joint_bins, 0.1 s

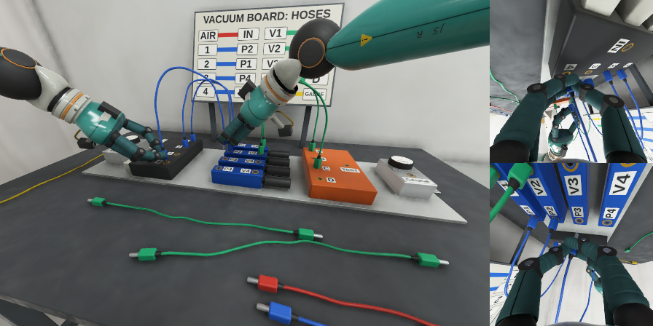R joints 83 40 -79 85 -104 33 82, 589 39 105, 41 59 -70, -91 33 -25, 0, tips 0 -8 144, 12 -2 143, -12 13 147. L joints 79 67 -91 83 -39 32 -1, 571 205 73, 31 -64 -70, 94 13 30, 0, tips 0 8 144, 12 3 143, -12 -13 147. Torso joints 484. Base. Head 0 29. Camera 199 0 247, 88 0 -48, 0 -100 0

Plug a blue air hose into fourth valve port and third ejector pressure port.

128 128 128 128 128 128 128 0 128 128 128 128 128 128 128 128 128 128 128 128 128 128 128 128 0 128 125 126 128 131 126 128 131 126 128 128 128 128 128 128
